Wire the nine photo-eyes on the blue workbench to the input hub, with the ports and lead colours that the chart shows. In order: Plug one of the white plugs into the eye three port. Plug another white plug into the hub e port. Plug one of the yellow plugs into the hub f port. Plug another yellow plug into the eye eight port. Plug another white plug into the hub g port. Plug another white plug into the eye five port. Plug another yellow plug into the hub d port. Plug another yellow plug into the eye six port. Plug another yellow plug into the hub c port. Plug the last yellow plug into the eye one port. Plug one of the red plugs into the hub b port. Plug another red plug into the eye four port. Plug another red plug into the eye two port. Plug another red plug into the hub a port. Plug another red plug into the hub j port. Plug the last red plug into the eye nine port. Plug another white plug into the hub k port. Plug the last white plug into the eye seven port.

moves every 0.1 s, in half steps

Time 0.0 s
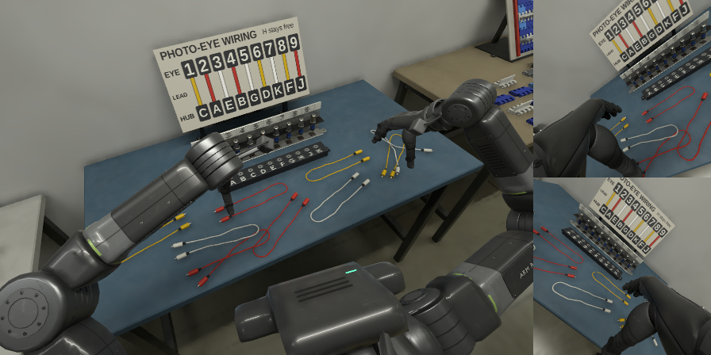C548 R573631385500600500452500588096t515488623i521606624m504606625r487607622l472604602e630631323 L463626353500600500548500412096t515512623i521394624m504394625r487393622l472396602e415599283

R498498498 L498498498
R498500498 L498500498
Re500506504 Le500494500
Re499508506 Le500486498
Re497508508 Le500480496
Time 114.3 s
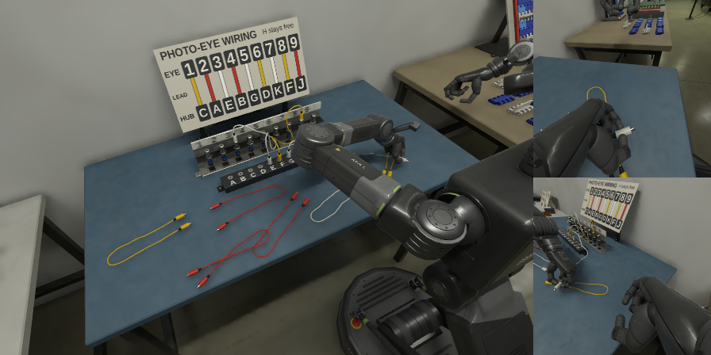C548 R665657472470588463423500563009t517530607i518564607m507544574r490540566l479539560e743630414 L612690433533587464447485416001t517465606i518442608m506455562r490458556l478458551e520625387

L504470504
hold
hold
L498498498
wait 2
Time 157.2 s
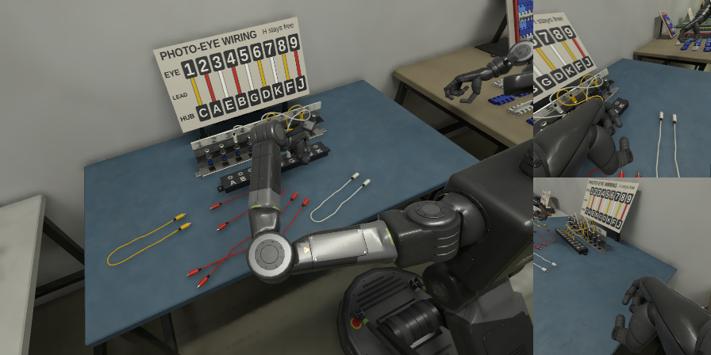C548 R664657472470588463423500563009t517530607i518564607m507544574r490540566l479539560e743630414 L523657409546588491481500402009t518470606i518436608m507457574r490460566l479461560e492638316

B499511500
B498520500
B497529500
B496537500
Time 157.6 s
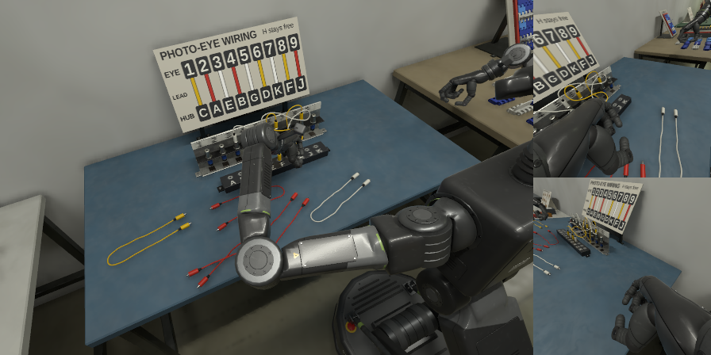C548 R657657468470588463423500563009t517530607i518564607m507544574r490540566l479539560e737630411 L515657405546588491480500402009t518470606i518436608m507457574r490460566l479461560e485638312

B495544500
B494551500
B493556500
B493561500
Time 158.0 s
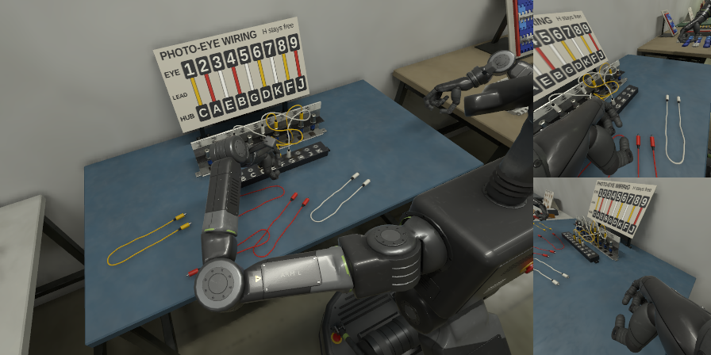C548 R641657459470588463423500563009t517530607i518564607m507544574r490540566l479539560e719630401 L499657396546588491481500402009t518470606i518436608m507457574r490460566l479461560e468638302

B493566500
B493569500
B492571501
B492573501
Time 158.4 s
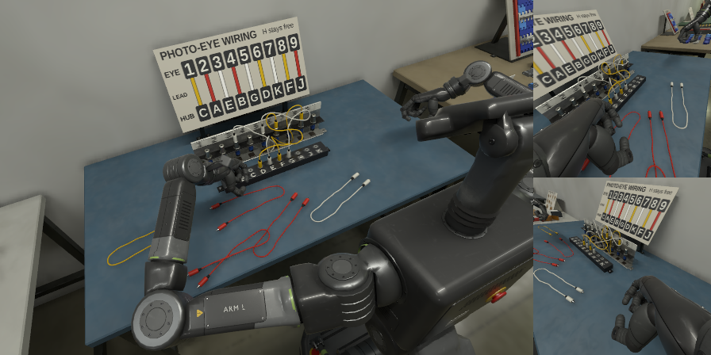C548 R612657443470588463422500563009t517530607i518564607m507544574r490540566l479539560e695630387 L471657380546588491481500402009t518470606i518436608m507457574r490460566l479461560e443638288

B492572500
B492571500
B492569500
B493566500
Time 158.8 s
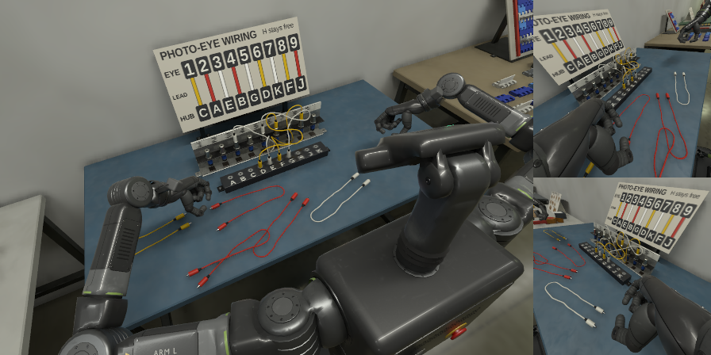C548 R586657428471588464423500563009t517530607i518564607m507544574r490540566l479539560e668630372 L445657365546588491481501402009t518470606i518436608m507457574r490460566l479461560e417638273

B493561500
B493558500
B494552500
B495545500
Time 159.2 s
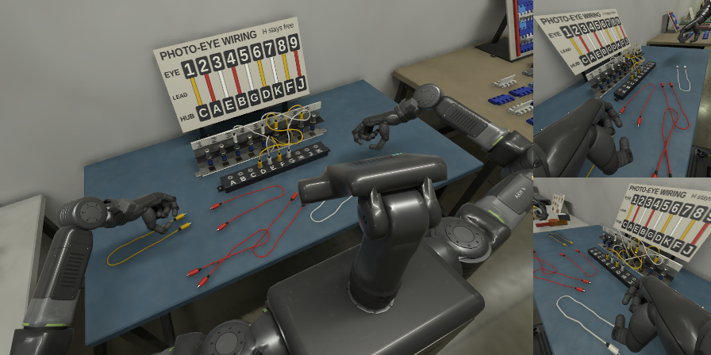C548 R566657416471588464423500563009t517530607i518564607m507544574r490540566l479539560e647630360 L424657353546588491481501402009t518470606i518436608m507457574r490460566l479461560e396638261

B496537500
B497531500
B498522500
B498514500
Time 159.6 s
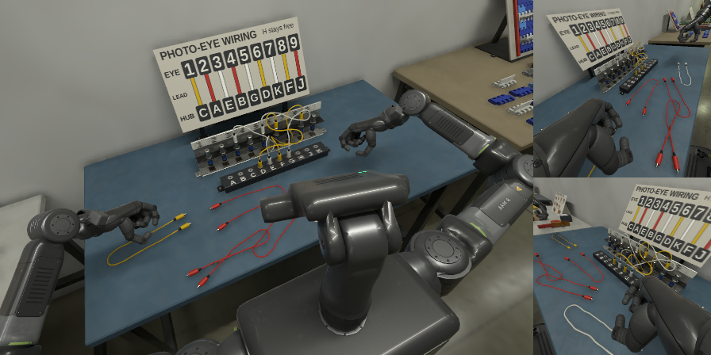C548 R556657410471588464423500563009t517530607i518564607m507544574r490540566l479539560e636630353 L414657347546588491481501402009t518470606i518436608m507457574r490460566l479461560e384638254

hold
hold
hold
hold
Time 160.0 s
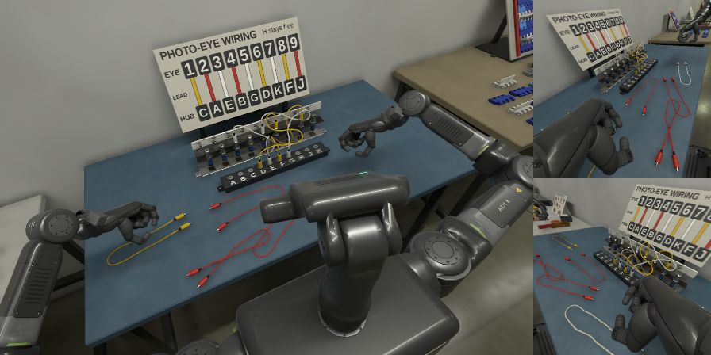C548 R556657410470588463423500563009t517530607i518564607m507544574r490540566l479539560e635630352 L415657347546588491481500402009t518470606i518436608m507457574r490460566l479461560e383638254

hold
hold
hold
hold
L500500500500498500500
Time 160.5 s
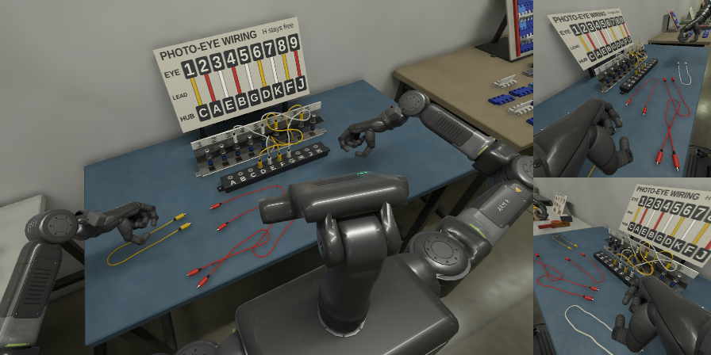C548 R556657410470588463423500563009t517530607i518564607m507544574r490540566l479539560e635630352 L414657347546588491481500402009t518470606i518436608m507457574r490460566l479461560e383638254

L501508508500492500500t500502500i500498500
L502520518500482500500
L504540537500466500500
L504558553500452500500
